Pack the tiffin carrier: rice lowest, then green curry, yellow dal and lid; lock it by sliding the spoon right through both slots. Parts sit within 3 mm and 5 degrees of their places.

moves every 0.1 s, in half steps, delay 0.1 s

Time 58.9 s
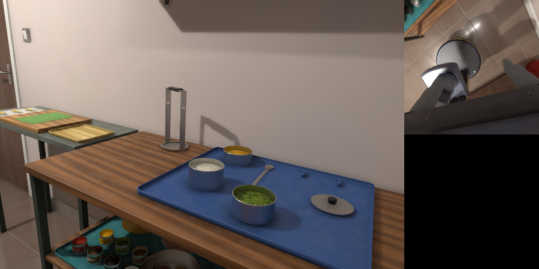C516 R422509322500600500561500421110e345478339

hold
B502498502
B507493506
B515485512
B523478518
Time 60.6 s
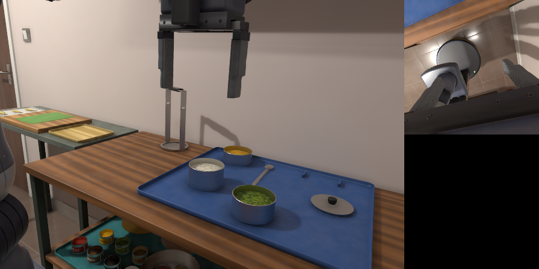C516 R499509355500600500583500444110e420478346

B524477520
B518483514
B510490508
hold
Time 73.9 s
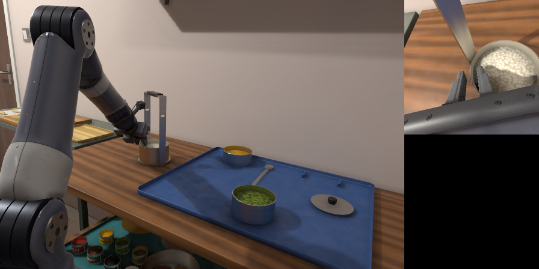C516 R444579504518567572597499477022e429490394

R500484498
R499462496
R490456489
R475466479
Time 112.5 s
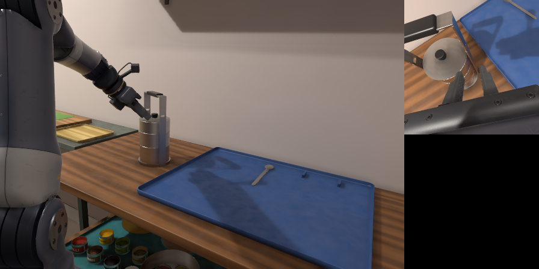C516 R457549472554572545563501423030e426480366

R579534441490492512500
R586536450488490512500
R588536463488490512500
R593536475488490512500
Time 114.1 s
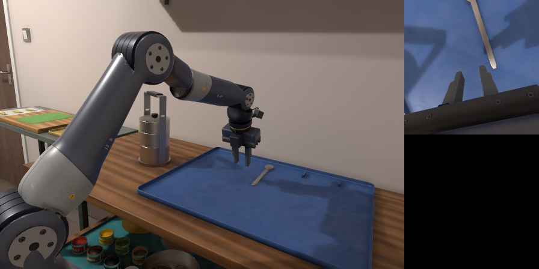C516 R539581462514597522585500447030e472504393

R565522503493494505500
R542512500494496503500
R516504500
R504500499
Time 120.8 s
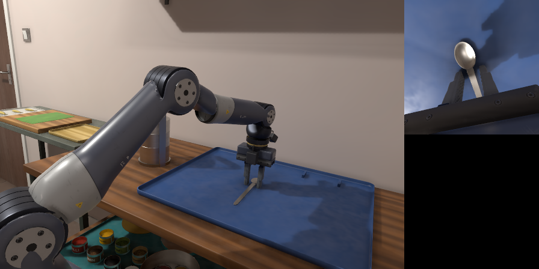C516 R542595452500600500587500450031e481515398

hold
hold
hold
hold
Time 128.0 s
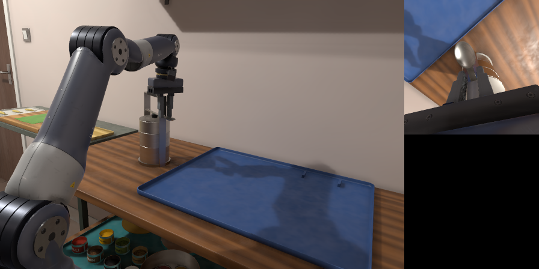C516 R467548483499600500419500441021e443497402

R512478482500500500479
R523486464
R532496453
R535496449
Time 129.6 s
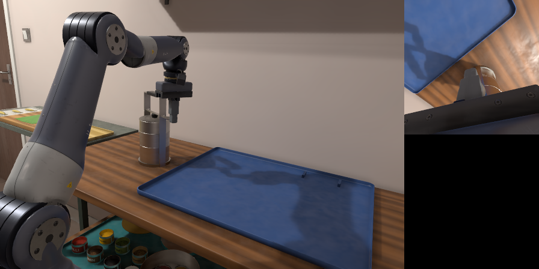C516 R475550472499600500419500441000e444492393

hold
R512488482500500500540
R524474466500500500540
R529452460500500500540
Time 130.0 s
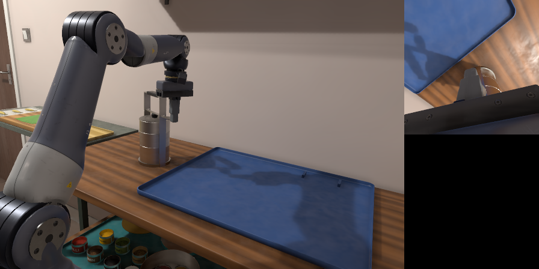C516 R477549470500600500419500442002e444491393

R527438462500500500540
R520442471500500500539
R515454478
R508476487
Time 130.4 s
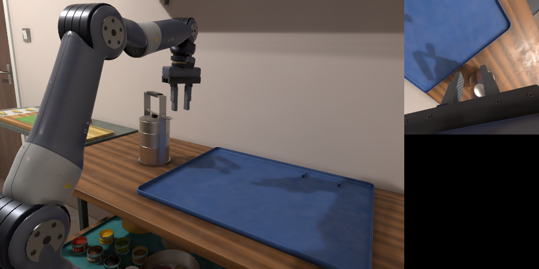C516 R482536462499600500419500441042e445489387

hold
hold
hold
hold
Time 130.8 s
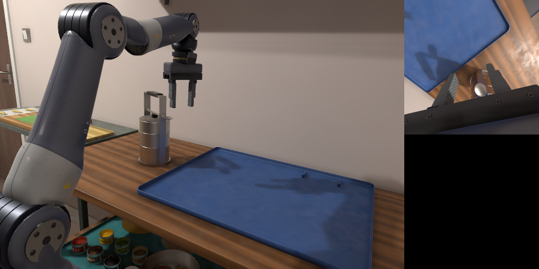C516 R483535462499600500419500441054e445489387

hold
hold
hold
hold
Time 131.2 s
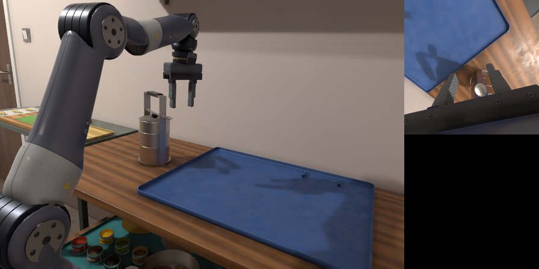C516 R483535462500600500419500441054e445489387

R500498498
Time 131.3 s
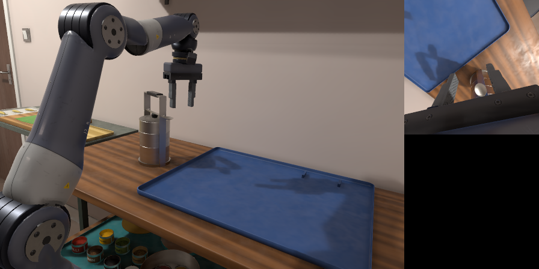C516 R483535462500600500419500441054e445489387

done
